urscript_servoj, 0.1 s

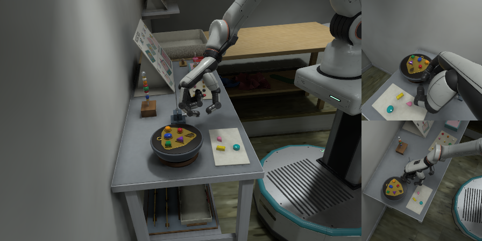R joints 12 25 114 73 33 -74, 674 41 95, 2 52 -85, 99 -11 -4, 7, tips 24 46 155, 25 88 156, 9 60 104, -14 58 92, -30 56 83. Torso joints 481. Base. Camera 962 698 540, -25 -80 -54, -94 34 -7
servoj([0.2033, 0.4335, 1.9895, 1.2819, 0.5759, -1.2884])
rq_move(242)
set_thumb([0.024, 0.046, 0.155])
set_index([0.025, 0.088, 0.156])
set_middle([0.009, 0.060, 0.104])
set_ring([-0.014, 0.058, 0.092])
set_little([-0.030, 0.056, 0.083])
set_torso([0.481])
set_base([0.000, 0.000, 0.0000])

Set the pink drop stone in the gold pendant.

servoj([0.1798, 0.3707, 2.1411, 1.6090, 0.4780, -1.4899])
rq_move(240)
set_thumb([0.024, 0.045, 0.155])
set_index([0.024, 0.087, 0.157])
set_middle([0.009, 0.062, 0.106])
set_ring([-0.014, 0.057, 0.094])
set_little([-0.030, 0.055, 0.085])
set_base([0.000, 0.000, -0.0003])
